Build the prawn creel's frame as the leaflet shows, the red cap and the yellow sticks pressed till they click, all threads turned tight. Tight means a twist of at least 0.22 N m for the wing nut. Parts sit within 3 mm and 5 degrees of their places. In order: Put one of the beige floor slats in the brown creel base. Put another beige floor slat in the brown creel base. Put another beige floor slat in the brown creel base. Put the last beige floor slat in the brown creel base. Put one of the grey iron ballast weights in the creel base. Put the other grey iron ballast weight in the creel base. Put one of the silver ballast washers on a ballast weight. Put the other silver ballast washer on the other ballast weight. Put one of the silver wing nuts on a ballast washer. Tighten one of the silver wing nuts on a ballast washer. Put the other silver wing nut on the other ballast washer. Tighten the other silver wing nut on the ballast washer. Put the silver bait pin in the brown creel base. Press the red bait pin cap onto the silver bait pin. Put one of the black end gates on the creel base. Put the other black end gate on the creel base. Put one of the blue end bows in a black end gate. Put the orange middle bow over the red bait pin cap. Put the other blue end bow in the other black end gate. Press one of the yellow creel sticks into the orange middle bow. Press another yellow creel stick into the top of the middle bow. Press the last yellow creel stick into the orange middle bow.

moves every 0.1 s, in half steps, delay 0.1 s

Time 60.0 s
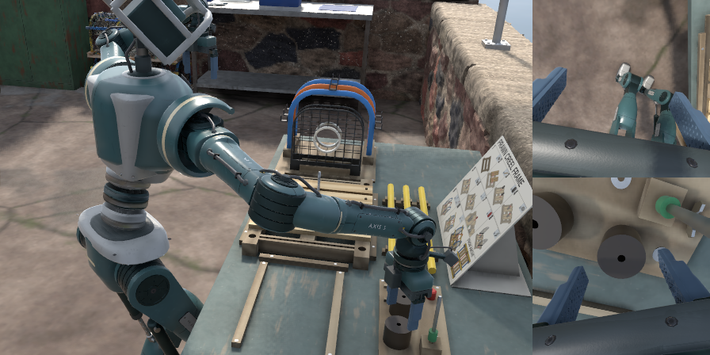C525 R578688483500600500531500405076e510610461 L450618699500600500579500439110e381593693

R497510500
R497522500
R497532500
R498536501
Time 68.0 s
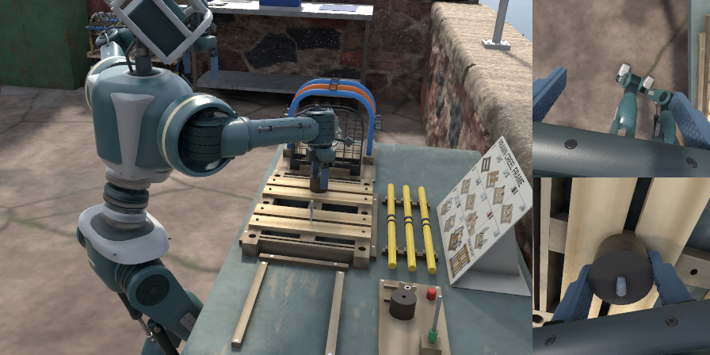C525 R547690642500600500531500405056e537615570 L451618699500600500579500439110e381593693

R500502500500500500518
hold
R499502498
hold
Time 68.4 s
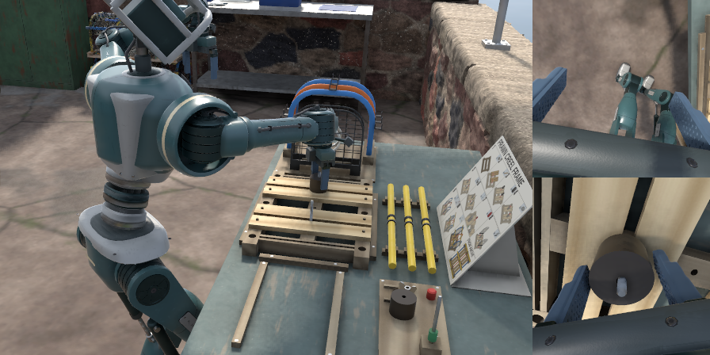C525 R547690643500600500531500405074e536615570 L450618699500600500579500439110e381593693

R499500498
R499488498
R500472500
R500448500
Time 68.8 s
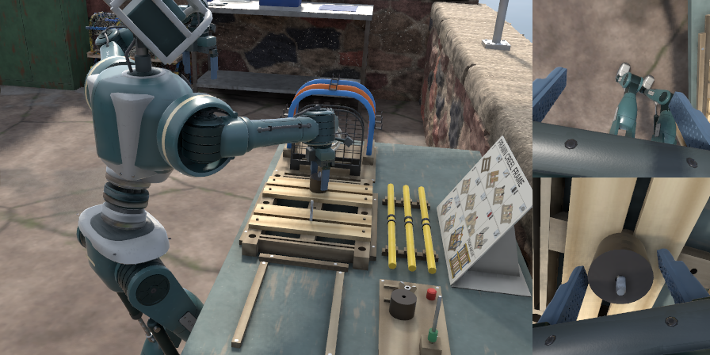C525 R547688642500600500531500405074e537613570 L450618699500600500579500439110e381593693

R500430494
R506432476e518456472 Le500502500
R512446456
R520472431
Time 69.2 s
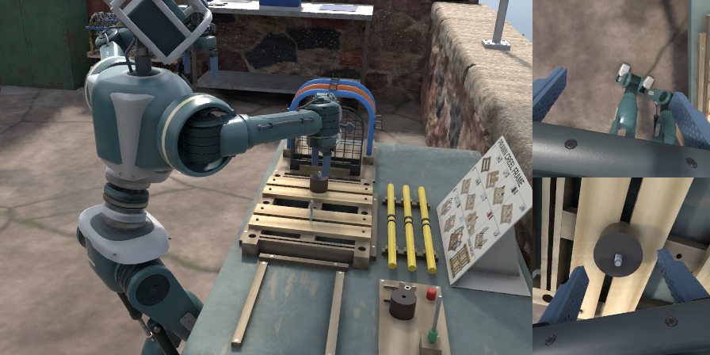C525 R548675639500600500531500405074e541605564 L450618699500600500579500439110e381593693

R526494413
R529506402
R530508399e525490406
R527510399
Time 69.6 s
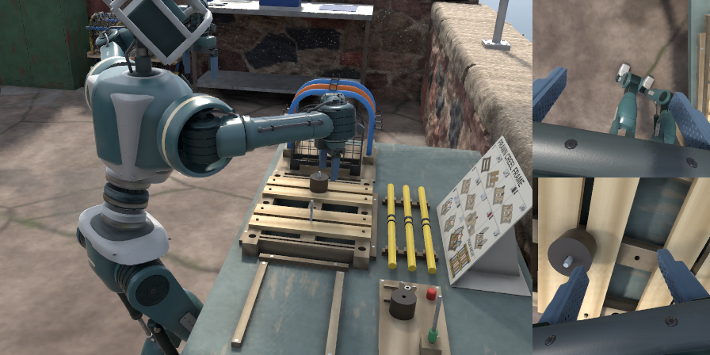C525 R554673620500600501531501405074e548603544 L451618699500600500579500439110e381593693

R527510399
R530510399
R530510399
R528510400
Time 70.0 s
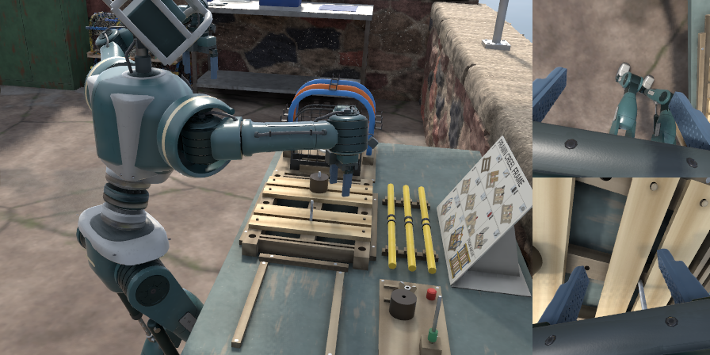C525 R560675598500600501531501405074e549604523 L451618699500600500579500439110e381593693

R528510400e487500414
R530510399e483500418
R530510399e477502417
R530512399e474506423
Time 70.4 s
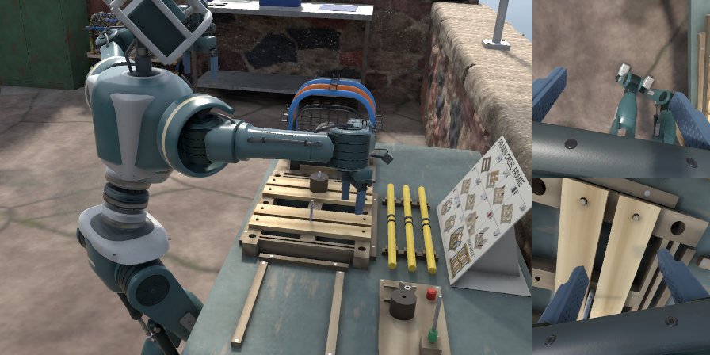C525 R566677577499600500531501405074e545604504 L450618699500600500579500439110e381593693

R528510400e470506428
R528510400e466506429
R530510399
R530510399
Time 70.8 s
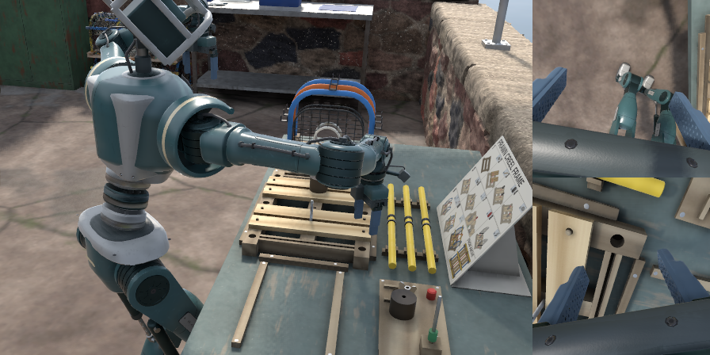C525 R572680555499600500531501405074e538606488 L450618699500600500579500439110e381593693

R530510399497500500500
R528510400
R528510400
R528510400
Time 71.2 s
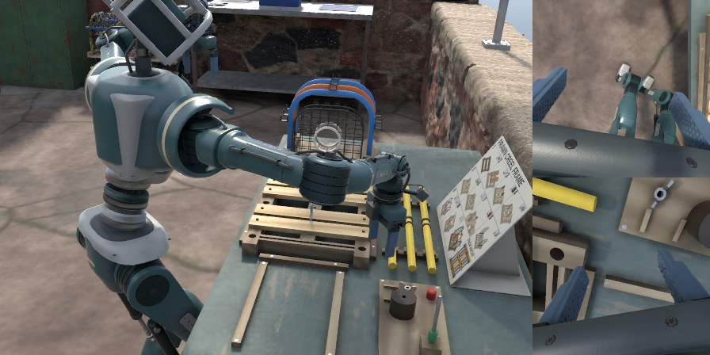C525 R578682533499600499531500405074e530608477 L450618699500600500579500439110e381593693

R528510403
R524508414
R521508429
R516512447
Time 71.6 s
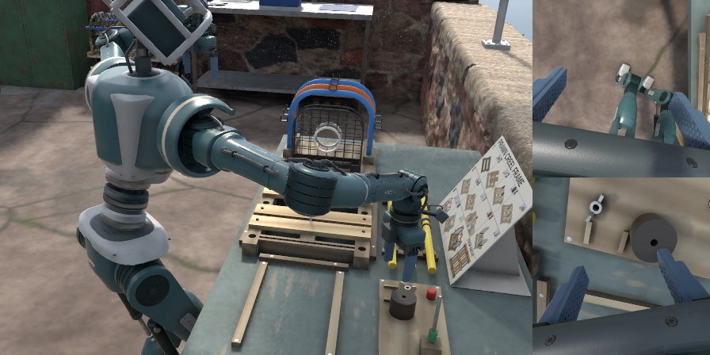C525 R583684513499600500531500405074e524608472 L450618699500600500579500439110e381593693

R508518467
R504520483
R502518496
R501512502
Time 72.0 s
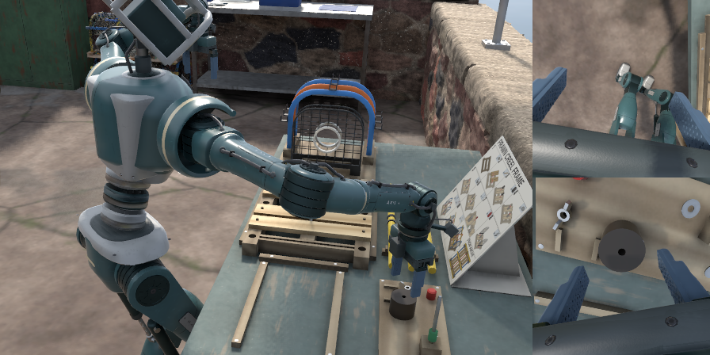C525 R585687507499600499531500405074e524609471 L450618699500600500579500439110e381593693

hold
R500500500
hold
R500500500
R500510500
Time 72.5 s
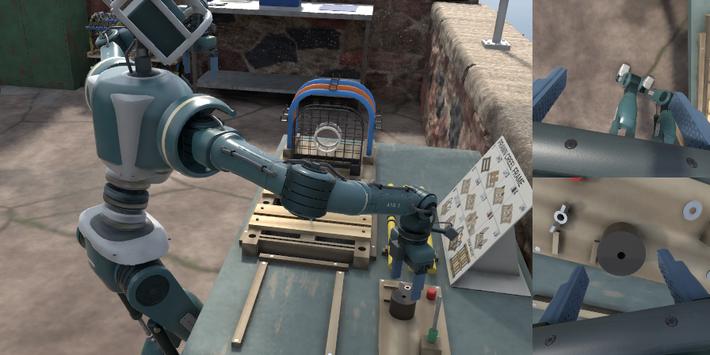C525 R585688507499600499531499405074e524609472 L450618699500600500579500439110e381593693

R500522500
R500534500
R500538500
R500538500
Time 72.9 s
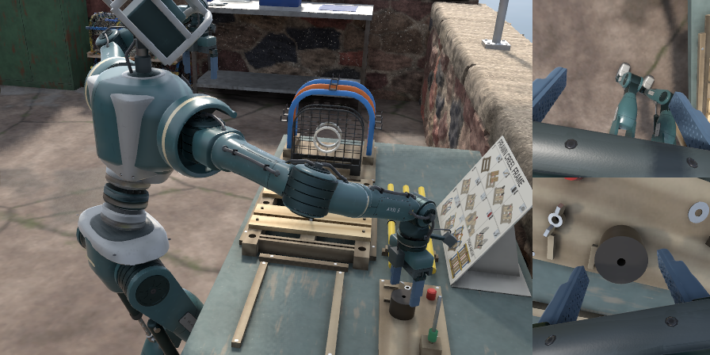C525 R585695507499600499531499405074e526609473 L450618699500600500579500439110e381593693

R500534500
R501526502
R500518500
R500508500
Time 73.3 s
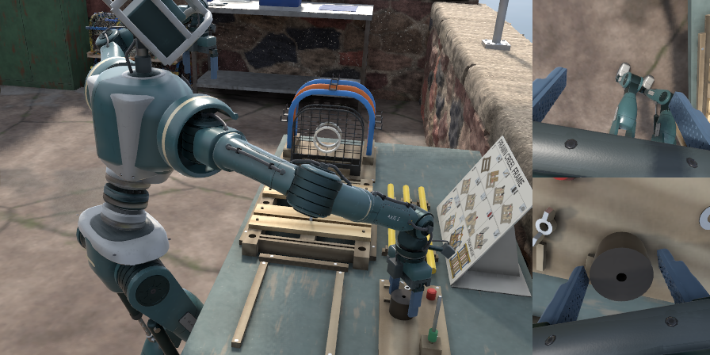C525 R585701507499600499531499405074e528610475 L451618699500600500579500439110e381593693

R500502500
hold
R500500500500502500460
R500500500500502500460
R500500500500500500460
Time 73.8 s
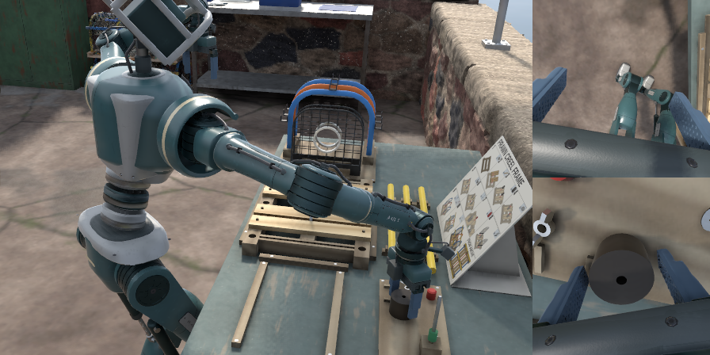C525 R585701507499600499531499405065e528610475 L450618699500600500579500439110e381593693

R500500500500500500460
R500500500500500500490
R500500500500500500490
R500500500500500500490
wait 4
R500488500
R498472501
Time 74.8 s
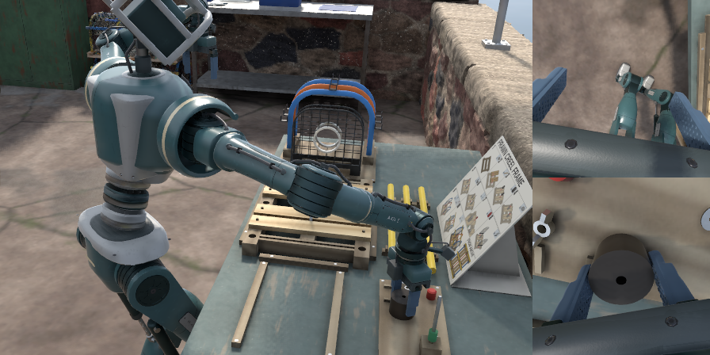C525 R585701507499600499531499405058e527610475 L450618699500600500579500439110e381593693

R498444510
R491424521
R478420542
R465432564
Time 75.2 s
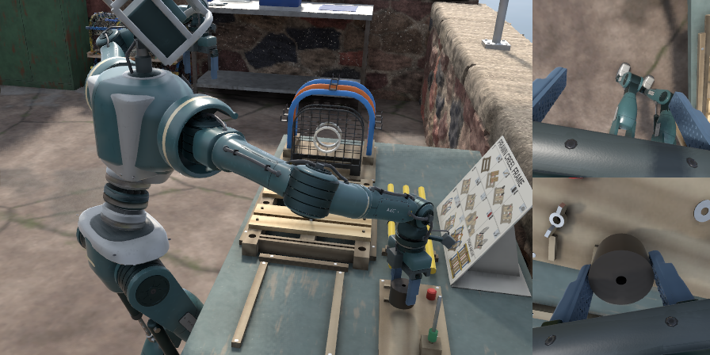C525 R584690510499600499530499405058e524609472 L451618699500600500579500439110e381593693

R455454580
R452472588500498500500
R451478591
R449478591e525490526 Le499500498
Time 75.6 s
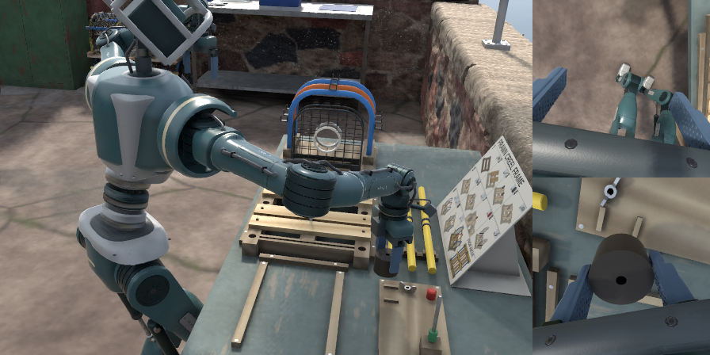C525 R574682527500600499531499405058e526608474 L451618699500600500579500439110e381593693

R450478590
R451476591
R450480590
R450480590
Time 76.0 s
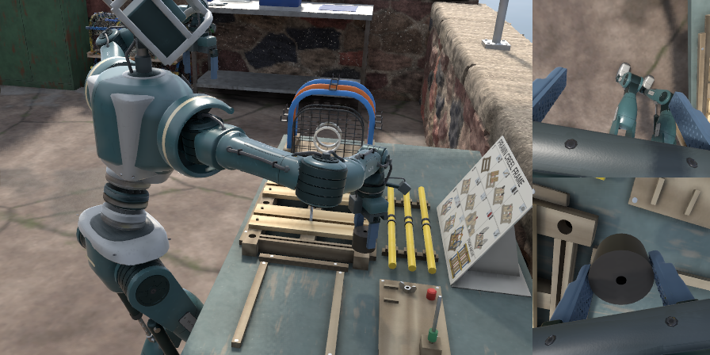C525 R564678547500600499531499405058e534606482 L451618699500600500579500439110e381593693

R450478590
R450478590e537486563
R450478590e537484571
R451478591e535484578
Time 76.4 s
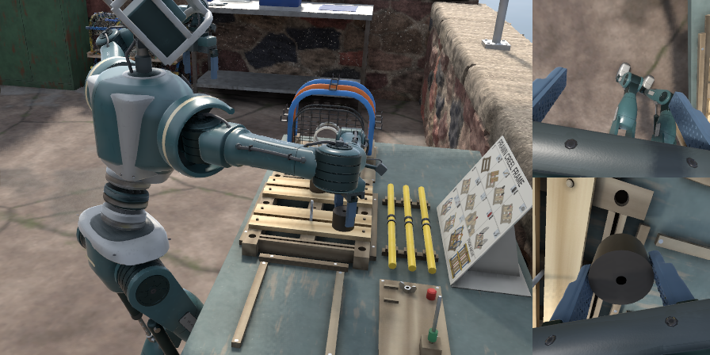C525 R553675566500600499531499405058e542604496 L451618699500600500579500439110e381593693

R452478588e530486582
R453478584e524486581
R458480575e518488574
R466484563e512490561
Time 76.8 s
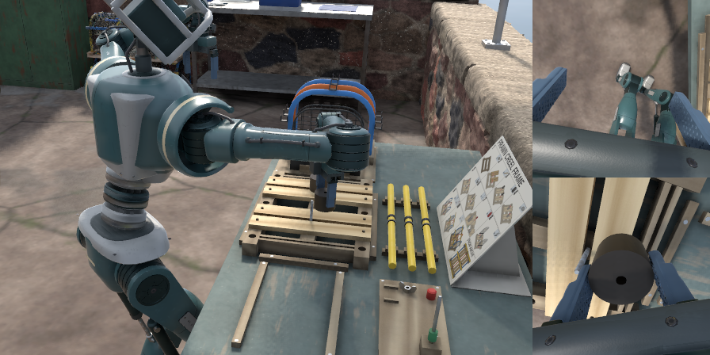C525 R543671585500600499531499405058e547601513 L451618699500600500579500439110e381593693

R475488545e508492546
R482494531
R490502516
R497508505
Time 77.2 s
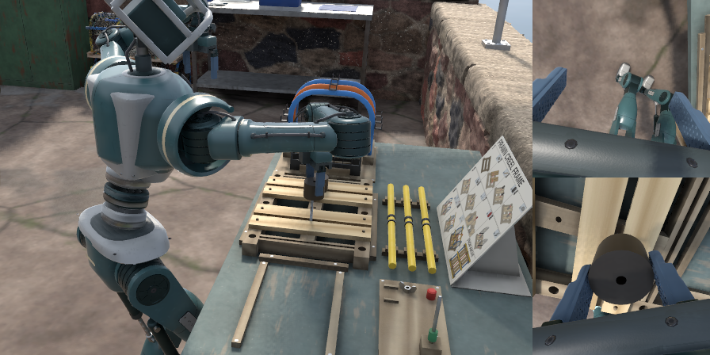C525 R538670594500600499531499405058e549601521 L451618699500600500579500439110e381593693

R500504500
hold
hold
hold
hold
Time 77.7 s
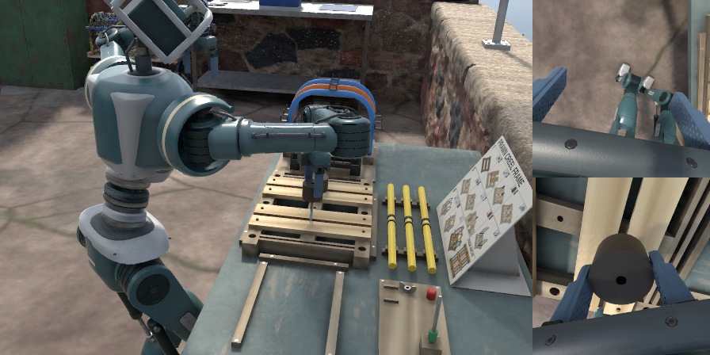C525 R538672594500600499531499405058e549602521 L451618699500600500579500439110e381593693

R500502500
R500508500
R499512498
R499514498
R500522500
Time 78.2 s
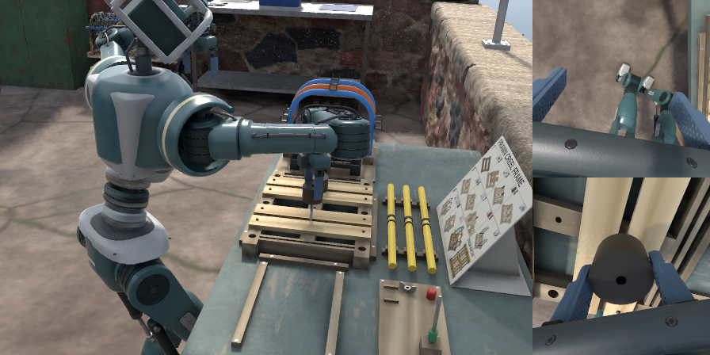C525 R538675594500600499531499405058e549603521 L451618699500600500579500439110e381593693

R501532502
R500538500
R500540500
R500534500
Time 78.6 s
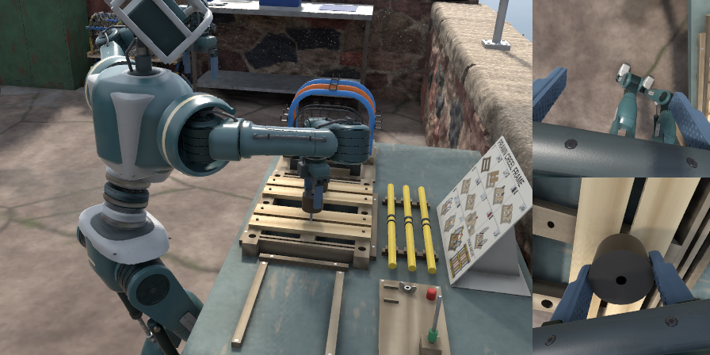C525 R538683594499600499531499405058e549607523 L451618699500600500579500439110e381593693

R500526500
R500516500
R500510500e501498504
hold
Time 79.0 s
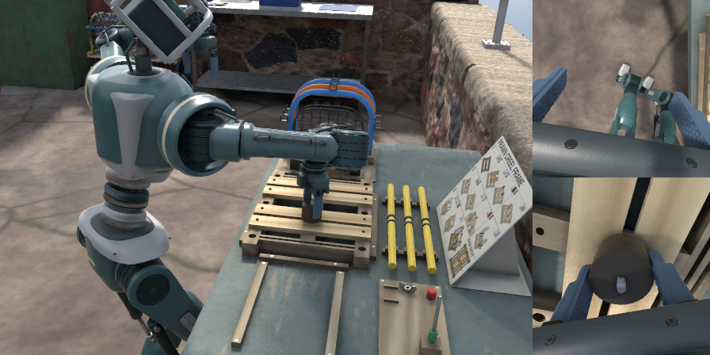C525 R538689594500600499531499405058e549609524 L451618699500600500579500439110e381593693

hold
hold
hold
R499500498500500500516
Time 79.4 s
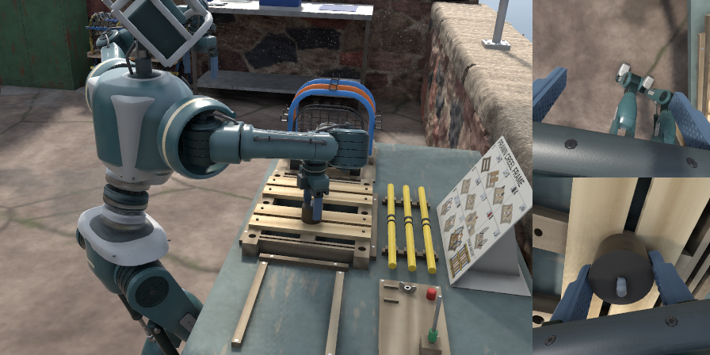C525 R538690594500600499531500405058e549609524 L451618699500600500579500439110e382594693

hold
hold
R500502500
R500500500
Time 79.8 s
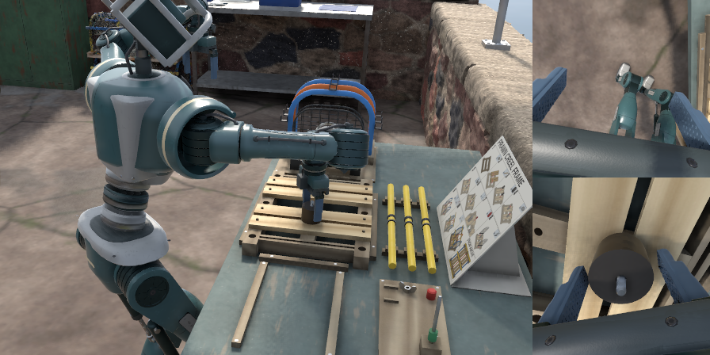C525 R538689594500600500531500405074e549609524 L450618699500600500579500439110e381594693

R500488500
R499472498
R499448498
R500430494
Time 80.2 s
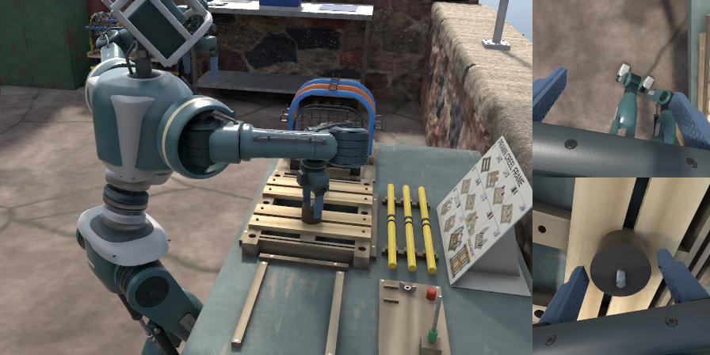C525 R538684594500600500531500405074e549607522 L451618699500600500579500439110e381594693

R506432476
R514448454500500500495
R521476429e485488424
R526500410500500500493e476496407
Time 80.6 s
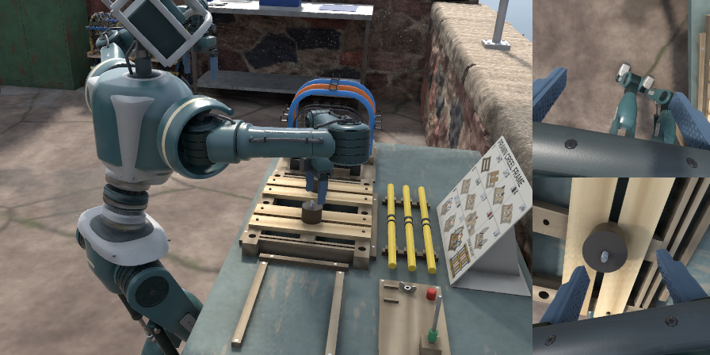C525 R541673584500600500531500405069e547603511 L450618699500600500579500439110e381594693

R528514400
R531516398500500500496
R531516398
R531516398497500500497
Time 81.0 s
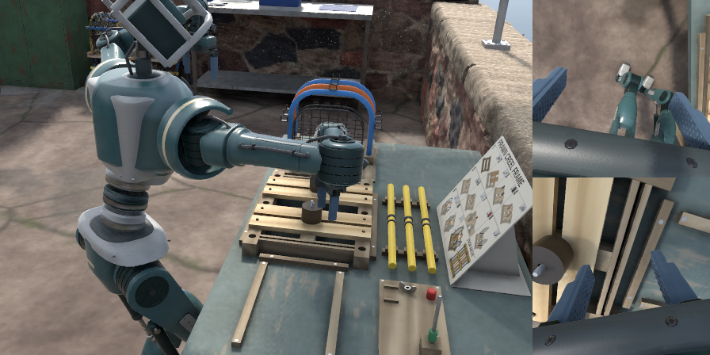C525 R547675563500600500531501405061e538605489 L451618699500600500579500439110e382594693

R530516399
R530516399500500500496
R531516398500500500500
R531516398499500498497
